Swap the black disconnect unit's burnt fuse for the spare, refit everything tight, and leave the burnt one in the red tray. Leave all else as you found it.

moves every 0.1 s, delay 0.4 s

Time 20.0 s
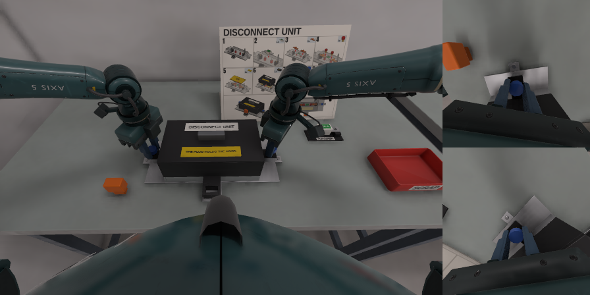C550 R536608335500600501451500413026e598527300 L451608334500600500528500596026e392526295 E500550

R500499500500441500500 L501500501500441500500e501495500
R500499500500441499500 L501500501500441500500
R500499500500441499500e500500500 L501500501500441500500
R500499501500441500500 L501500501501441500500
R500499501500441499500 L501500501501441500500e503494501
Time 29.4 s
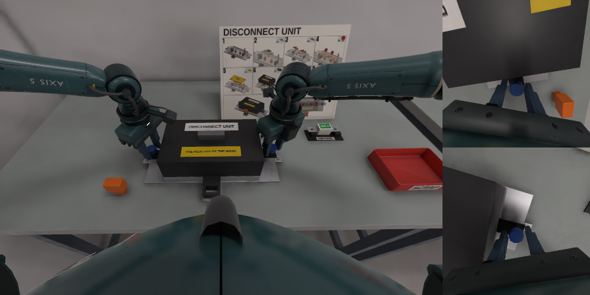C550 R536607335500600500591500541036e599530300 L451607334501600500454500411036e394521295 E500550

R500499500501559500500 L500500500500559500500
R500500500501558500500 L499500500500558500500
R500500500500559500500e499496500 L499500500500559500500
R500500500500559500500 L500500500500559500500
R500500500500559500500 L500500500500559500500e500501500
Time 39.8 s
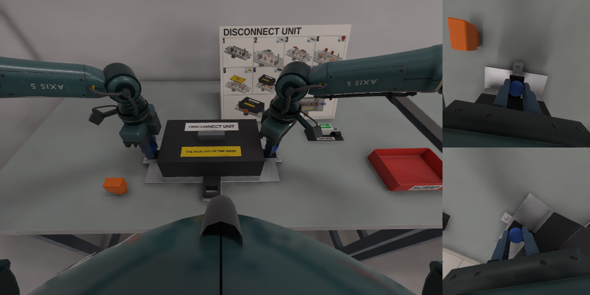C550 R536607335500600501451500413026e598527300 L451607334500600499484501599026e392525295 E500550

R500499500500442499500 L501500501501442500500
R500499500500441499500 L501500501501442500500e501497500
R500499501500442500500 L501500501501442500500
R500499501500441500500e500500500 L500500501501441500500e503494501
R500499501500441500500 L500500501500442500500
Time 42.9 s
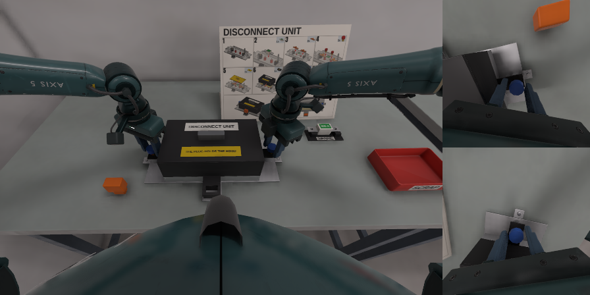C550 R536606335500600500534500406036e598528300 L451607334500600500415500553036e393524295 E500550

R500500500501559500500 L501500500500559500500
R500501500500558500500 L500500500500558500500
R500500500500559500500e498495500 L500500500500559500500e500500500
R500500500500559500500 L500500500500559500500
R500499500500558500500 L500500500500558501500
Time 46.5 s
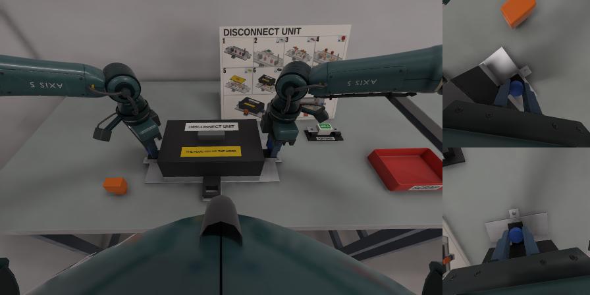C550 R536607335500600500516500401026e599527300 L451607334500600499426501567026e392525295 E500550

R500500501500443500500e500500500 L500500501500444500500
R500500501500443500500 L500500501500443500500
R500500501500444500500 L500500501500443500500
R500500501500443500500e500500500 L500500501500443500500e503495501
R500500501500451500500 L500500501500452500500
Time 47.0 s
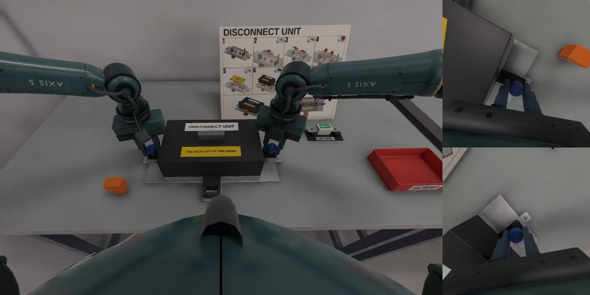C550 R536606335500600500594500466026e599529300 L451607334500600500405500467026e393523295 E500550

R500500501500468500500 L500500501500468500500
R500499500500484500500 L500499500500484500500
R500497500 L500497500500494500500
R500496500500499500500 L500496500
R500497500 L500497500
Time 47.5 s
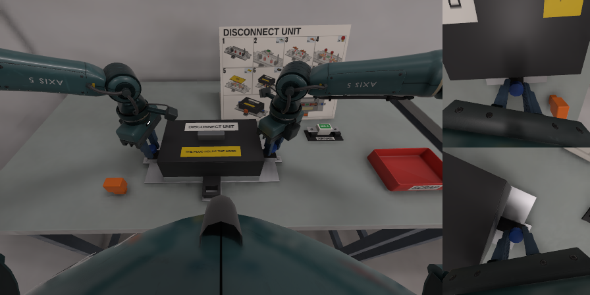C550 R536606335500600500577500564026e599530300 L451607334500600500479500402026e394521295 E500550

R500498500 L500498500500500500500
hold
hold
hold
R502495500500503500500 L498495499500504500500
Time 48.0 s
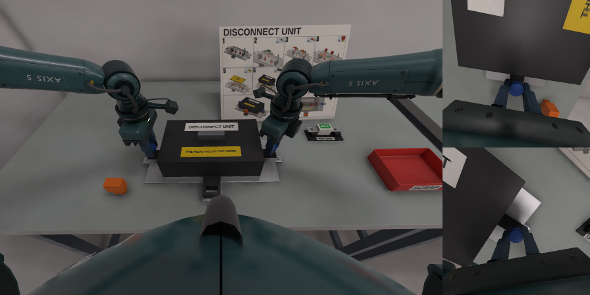C550 R536605335500600500567500574026e599529300 L451605334500600500494500400026e394520295 E500550

R507491500500509500500 L494490498500511500500
R518493500500522500500 L485494494501526500500
R528498501500536500500 L477503491501540501500
R535501501500545500500e523498481 L473512490500547501500
R539503501500550500500e523498480 L471516490500550501500e478518480
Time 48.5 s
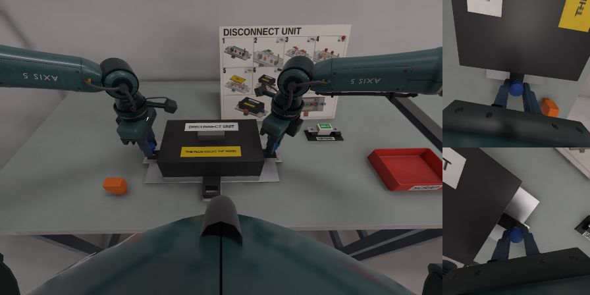C550 R537603335500600500570500572026e600529299 L451604333501600500489500401026e394520294 E500550

R540505501500551500500e522501479 L471517489500551501500
R541508502500552500500 L472518489500548501500
R541511502499552500500 L480517492500536501500e487513485
R541513502499553500500 L488515496500523501500e491515491
R540514501500551500500 L495511499500511500500
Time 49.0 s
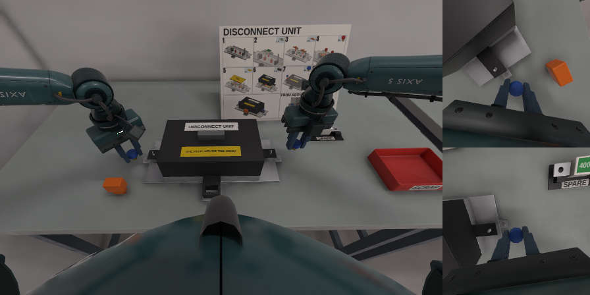C550 R557603336500600500600500493026e612528288 L436609328500600501415500447026e381526283 E500550

R537515501500547500500 L498508500
R527515501500535500500 L500505500
R516513501500521499500 L500503500500500500512
R507511501500509499500
R502508500500503500500
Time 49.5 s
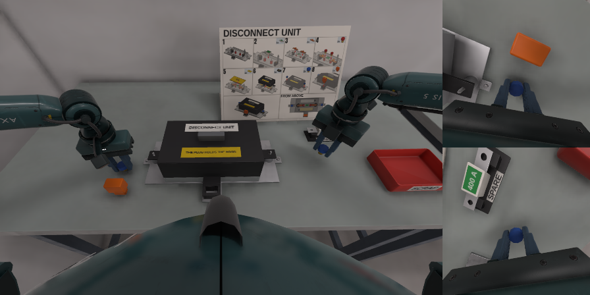C550 R577610336499600500558501419026e620532280 L429616326500600501401500483026e377532279 E500550

R500505499
R500503500500500500512
hold
hold
hold
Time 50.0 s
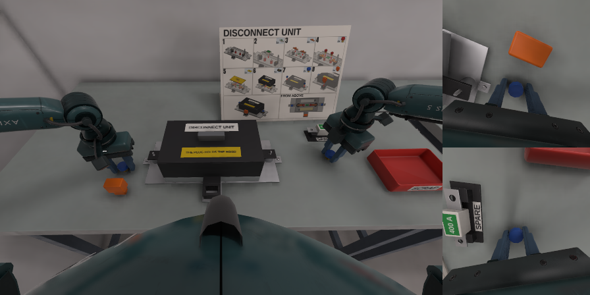C550 R583617336500600500533500406026e622535277 L429617326500600501401500483038e377533279 E500550

hold
hold
R500491500 L500490500
R499481499500500500494 L502479500500501500496
R493474497500503500500 L510472501500508500500
R486472496500506500500 L520470502500515500500
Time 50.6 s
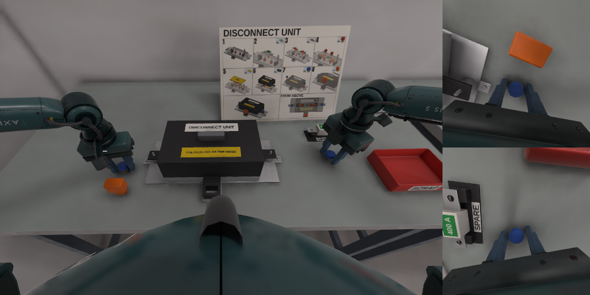C550 R583617337500600500533500406038e622535278 L429617326500600501401500483038e377533279 E500550

R475469494500511500500 L532467505500524500500
R466467490500515500500e492483507 L541464506500531501500e522480524
R464470489500516500500 L546464506499535501500e528478527
R467476490499515499500 L549468507499538500500e532481528
R475483493499512500500 L553477508499541500500
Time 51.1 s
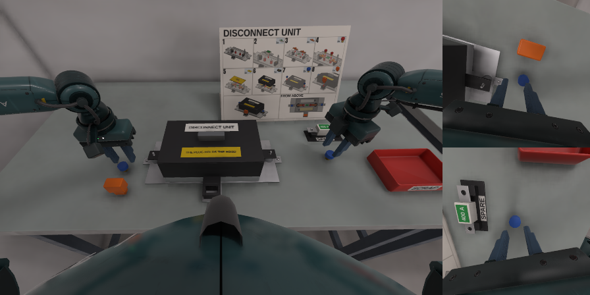C550 R579605335500600500527500404032e622532276 L435604327500600501400500499034e378529280 E500550

R484490496500507500500 L555485508500542500500
R493496498500503500500 L558489508500543500500
R498498499 L558490508500544500500
R500500500 L552492507499541500500
L545494506500535500500
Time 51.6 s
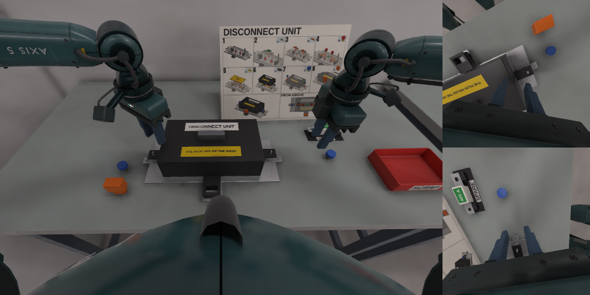C550 R562591330500600500500500400032e617523281 L465587331500600501430499571034e399518298 E500550

L534496505500526500500
L520498503500516500500
L509499501500508499500
hold
hold
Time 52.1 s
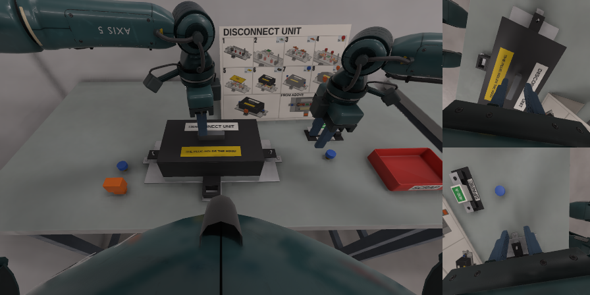C550 R561590330500600500500500400032e617523282 L491583333499600500489500599034e419518308 E500550

hold
hold
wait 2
L500509500
L499517499e499505501
L499520499e501507502
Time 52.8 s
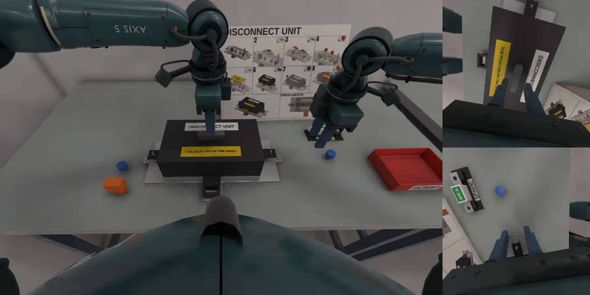C550 R561590330500600500500500400032e617523282 L494582334500600500499500600034e423519309 E500550

L500518500e501507502
L500513500
L500507500
L500503500
hold
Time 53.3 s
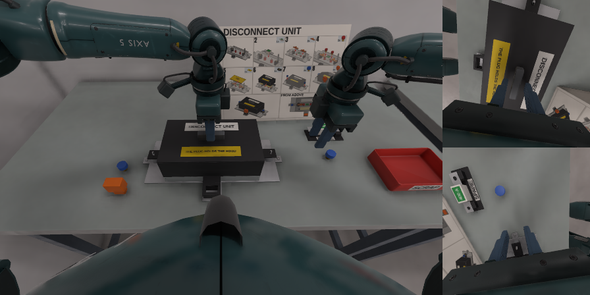C550 R561590330500600500500500400032e617523282 L494589334500600500499500600034e423521310 E500550

hold
L500500500500500500474
hold
hold
hold
hold
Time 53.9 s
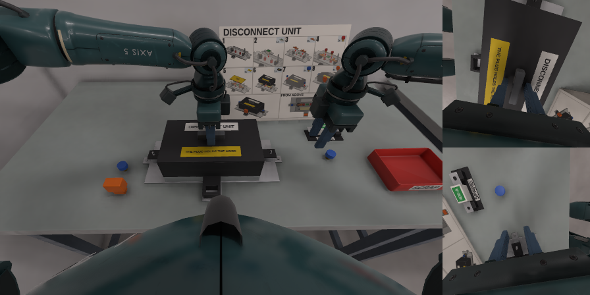C550 R561590330500600500500500400032e617523282 L494592334500600500499500600034e424523310 E500550

hold
L500497500
L500492500
L500487500
L500485500
L500486500
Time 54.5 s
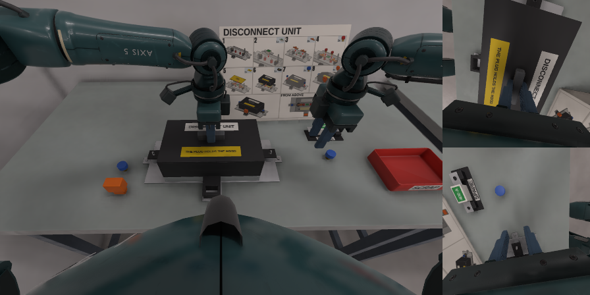C550 R561590330500600500500500400032e617523282 L494592334500600500499500600016e424523310 E500550

hold
hold
hold
L500488500
L499477500
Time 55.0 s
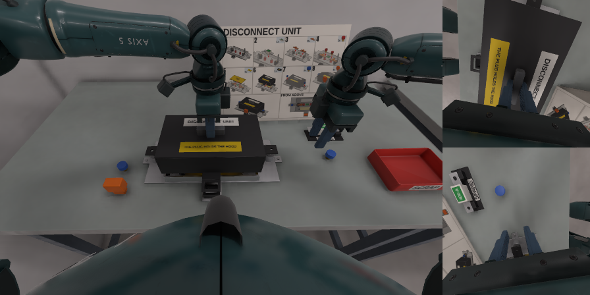C550 R561590330500600500500500400032e617523282 L494586334500600500499500600016e423520309 E500550

L492471503
R498499500 L483471506
R490498500 L467479513
R480495501 L453489518
R466492503 L444496521
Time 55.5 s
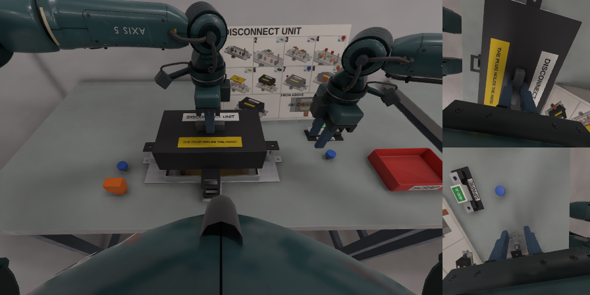C550 R561590330500600500500500400032e617523282 L494582334500600500499500600016e423518309 E500550

R455491504 L445499520e468503485
R448492503 L444500521e471505485
R445494503 L445501520e475506486
R443497503 L444504521e477507486
R443499504 L446506520e481508488
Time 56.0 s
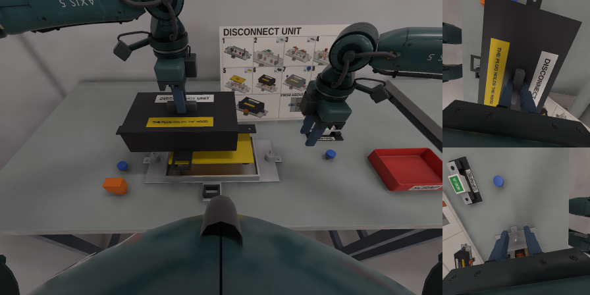C550 R550588331500600500500500400032e608520290 L471573343500600500500500600016e405517301 E500550

R443503504 L446510520e484510490
R444505504 L446513520e488509493
R449508503 L448517520
R455509503 L450522519
R467507503 L451524518
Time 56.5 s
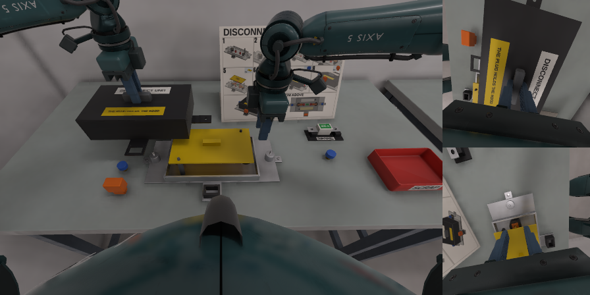C550 R522586333500600500500500400032e589517303 L444575353500600500500500600016e395521296 E500550

R479504502 L451524518
R491502500 L455522518
L460520516
L473516511
L486513506
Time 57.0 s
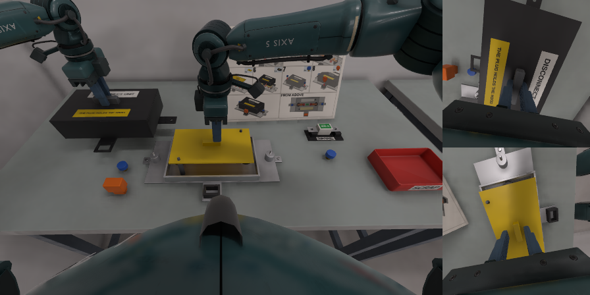C550 R495590335500600500500500400032e564520311 L412588366501600500500500600016e391529294 E500550

L495509503
L500506502
L501503501
L501503500500500501518
hold
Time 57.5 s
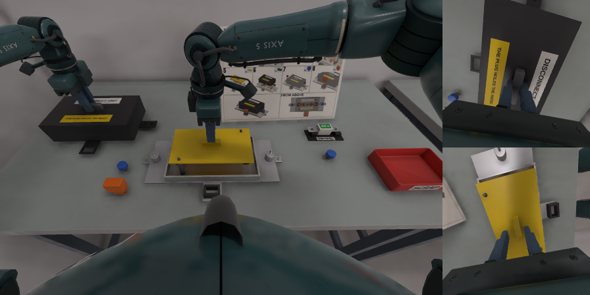C550 R493590335500600500500500400032e563521311 L397597372500600500499500600016e393535297 E500550

hold
hold
hold
hold
R499507500 L500489499
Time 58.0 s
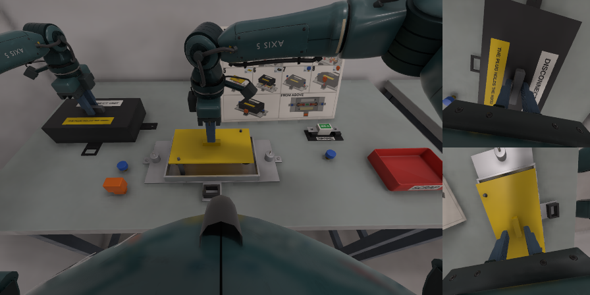C550 R493590335500600500500500400032e563521311 L396600372500600500499500600026e394536297 E500550

R499515499501500500500 L501479498500502500504
R499517499 L507478490500512500500
R500515499 L514482481500524500500
R500511500 L521485470499537499500
R500506500500500500468 L527489462499547500500e477491475
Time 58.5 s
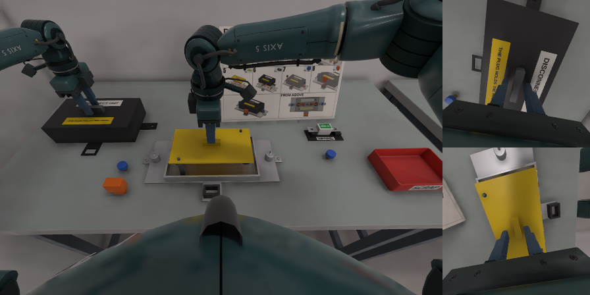C550 R493592335500600500500500400032e563521311 L397597372499600500500500600035e394535297 E500550

L530493458499552500500e479492474
L530496457499553500500
L530500458499552499500
L530502459499552499500
L528505461499550500500
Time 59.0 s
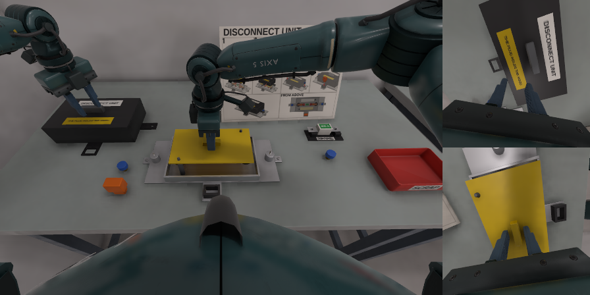C550 R493598335500600501500501400026e562525312 L407588357499600501559500581038e384530287 E500550

R500499500 L525507464498545500500
R500495500 L519506473498534500500
R500491500e500492498 L513505483499522500500e498499498
R500488500 L506503492500511499500
R500488500 L502501497
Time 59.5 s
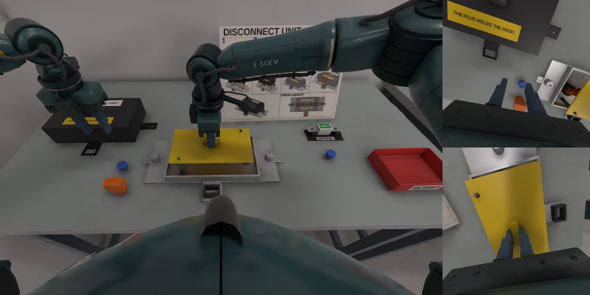C550 R493598335500600501500501400013e562525312 L423589333500600501600500490038e375531275 E500550

R500493500
R500497500
hold
hold
R510498496
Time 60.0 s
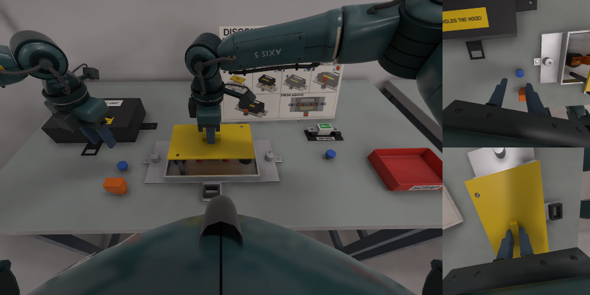C550 R493593335500600501500501400013e563522311 L427591328500600501595500470038e374531274 E500550

R523496492 L502499500
R538497487 L511498501500502501500
R551499483 L522497503500504501500
R557503481 L536497504500506500500
R558507480e553499478 L548496505500507500500
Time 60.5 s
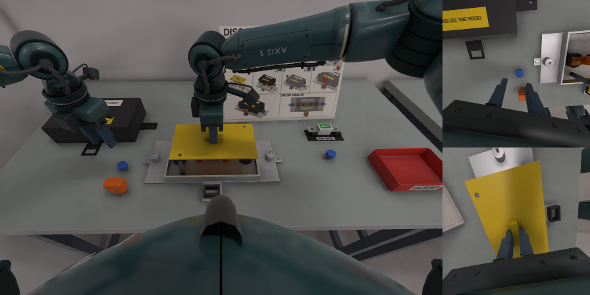C550 R498592333500600501500501400013e568520310 L427591328500600500595500470038e375531274 E500550

R558510480e553501473 L555499506500508500500
R558512480e551505469 L558502506500509500500e537493538
R558516480 L559506506500510500500e541497537
R556519481 L557509506500510500500e542500533
R554522481 L553513506500508499500e541504528
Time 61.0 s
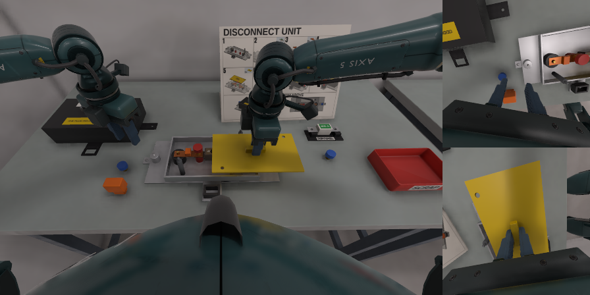C550 R525594324499600501500501400013e591519302 L445589330499600500592501461038e382529284 E500550

R553522481 L547513505500507499500e540504523
R553522481 L536510504501506500500e531504516
R548521483e529525451 L522507502501504500500
R535517487 L510504501
R522514493
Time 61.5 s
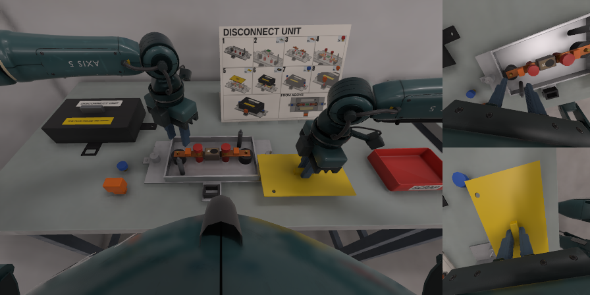C550 R559606312500600501500501400013e621527277 L478595333500600499583500444038e409528306 E500550

R510511497
R503509499
R500505500
R500503501500500500519
hold
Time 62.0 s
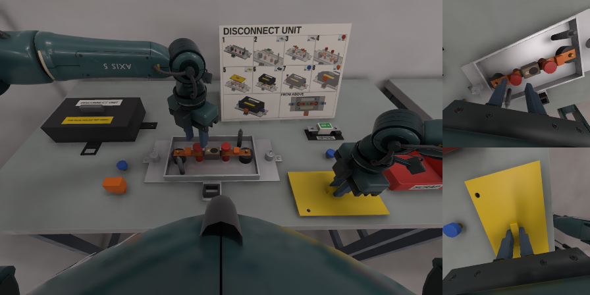C550 R575614306500600501500501400013e630535260 L484596334500600500581501442038e414529308 E500550

hold
R499500500
hold
hold
hold
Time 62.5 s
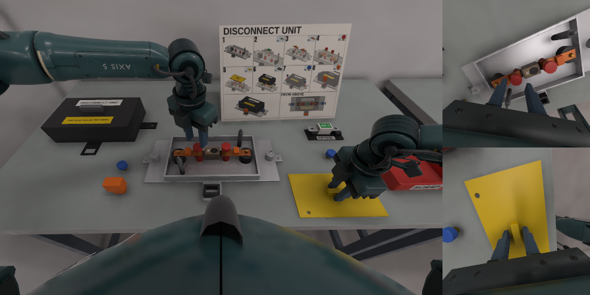C550 R576616306501600501500501400031e630535261 L484596334500600500581500442038e414529308 E500550

R500490500500501500500 L500507500499501500500
R499481501500505500506 L500515500499501499500
R497478505500519500500 L500517500
R494480510500535501500 L500515500
R492482514500544501500e495491512 L500511500
R491485514499548500500e493490517 L500506500500500500479
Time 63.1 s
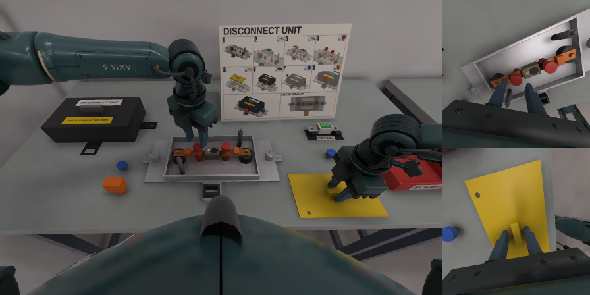C550 R575613306500600501498501400032e630535260 L484598334500600499581500441038e414531308 E500550

R491486514500549500500e493491515 L500502501
R491486514500550500500
R491486515500551500500
R491487515500550500500 L500499500
R491489514500550500500e491490514
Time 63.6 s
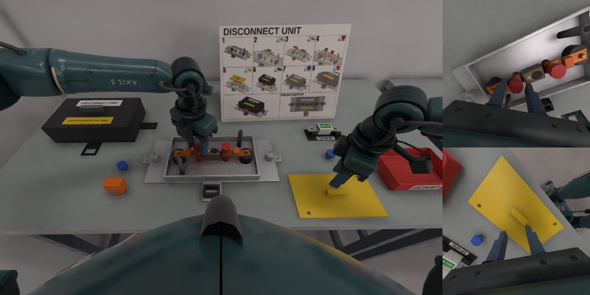C550 R572604312500600500439500421038e628532265 L484605334500600499581499441038e414534309 E500550

R491490514500550500500 L500500500500496500500
R491490515500550500500 L500500500500475500500
R491490515500551500500 L500500500500453500500
R491491514500550500500 L500500500500443500500
R491491514500548500500e490491512 L500500500500441500500e501495500
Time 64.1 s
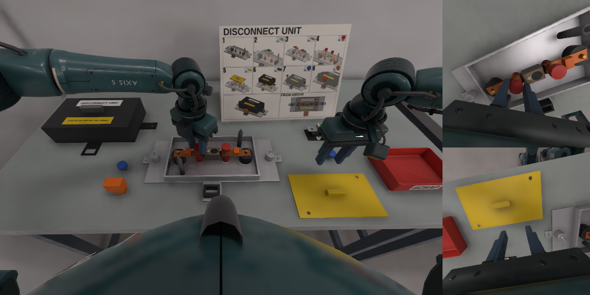C550 R567596320500600500401500513038e623526274 L484604334500600499581499441027e414534309 E500550

R492493511500540500500 L500500500500441500500
R495494508500529500500 L500500500500441500500
R498497504500515500500 L500500500500442500500
R499499502 L500500500500441500500
R500500500500501500500 L500500500500442500500
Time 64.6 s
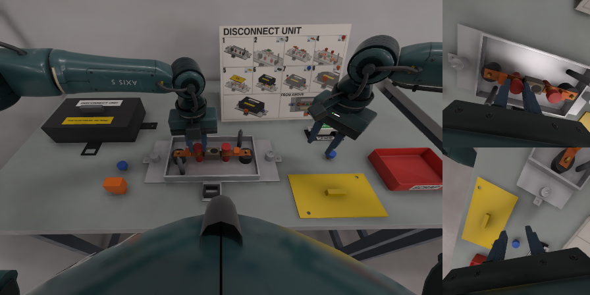C550 R562591328500600500451500587038e618523281 L484605334501600499596500529026e415533309 E500550

R500500500 L500500500500442500500e501495500
L500500500500441500500
L500500500500441500500
L500500500500441500500
L500500500500441500500
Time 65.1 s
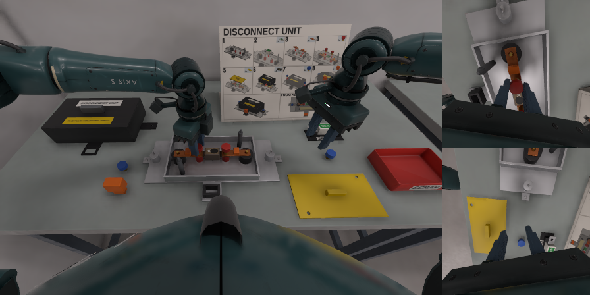C550 R561590330500600500469500595038e617522282 L484604334501600500517500598026e415532309 E500550

L500500500500441500500e501496500
L500500500500442500500
L500500500500441500500
L500500500500441500500e502495500
L500500500500441500500
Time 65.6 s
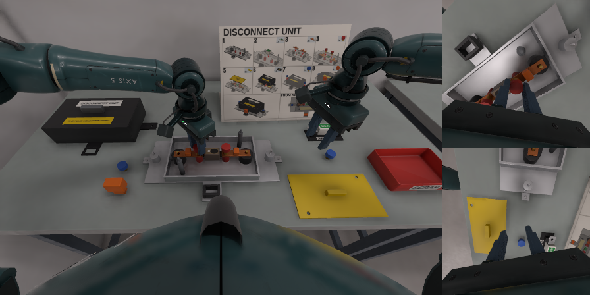C550 R561590330500600500469500595038e617523282 L484605334501600500426501567026e415531309 E500550

R500500500 L500500500500441500500
L500500500500442500500
L500500500500444500500
L500500500500458500500
L500500500500475500500
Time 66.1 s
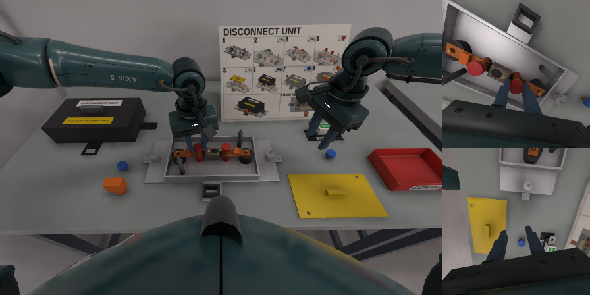C550 R561590330500600500469500595038e617523282 L484604334500600500411500454026e416528309 E500550

L500500500500488500500
hold
hold
L500500500500500500510
hold
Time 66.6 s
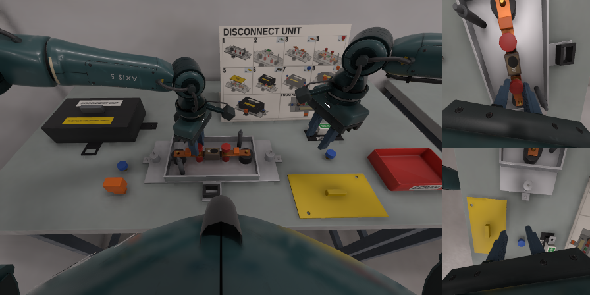C550 R561590330500600500469500595038e617523282 L484604334500600500466500406026e416528309 E500550

hold
hold
L500500500500504500500
L500500500500525500500e500499500
L500500500500547500500
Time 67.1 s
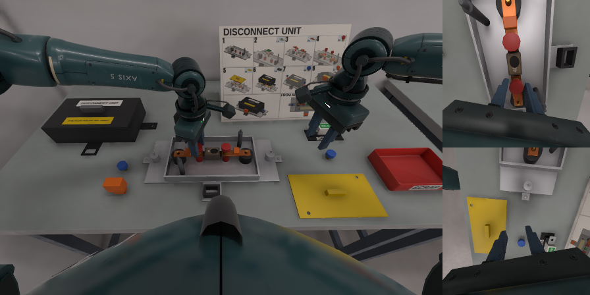C550 R561590330500600500469500595038e617523282 L484604334500600500469500405036e416528309 E500550

L500500500500557500500
L500500500500558500500
L500500500500559500500
L500500500500558500500e500500500
L500500500500558500500
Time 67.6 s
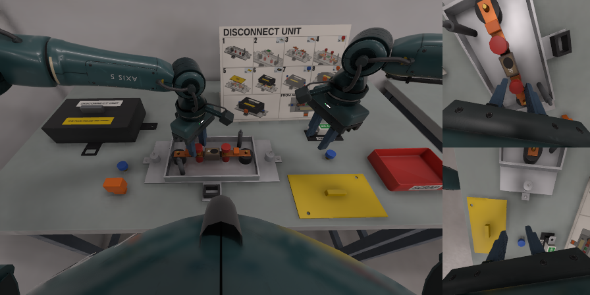C550 R561590330500600500469500595038e617523282 L484605334500600500436500423036e416528309 E500550

L500500500500558500500
L500500500500559500500
L500500500500560500500
L500500500500558500500
L500500500500558500500
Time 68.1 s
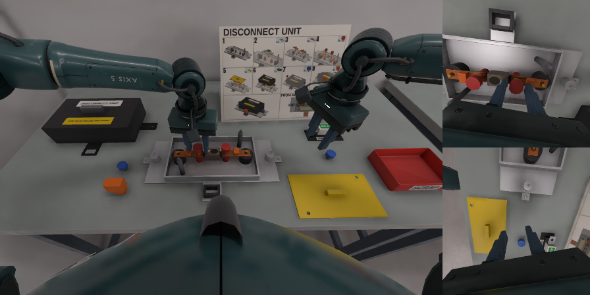C550 R561591330500600500469500595038e617523282 L484605334500600500405500532036e415530309 E500550

L500500500500559500500e500500500
L500500500500558500500
L500500500500558500500
L500500500500559500500
L500500500500559500500
